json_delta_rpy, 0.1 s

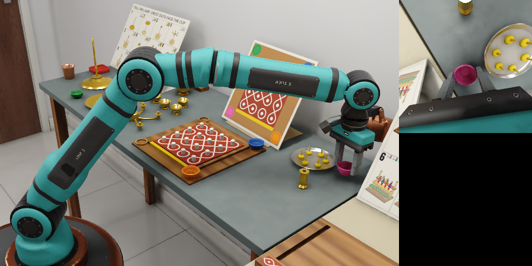R 801 -533 42, 0 0 -100, 0 100 0, 49. Camera -83 -1249 703, 45 76 -46, 86 -51 0

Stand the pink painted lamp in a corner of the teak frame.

{"arm": {"position": {"x": -11.8, "y": 13.1, "z": 11.2}, "grip": 0.39}}
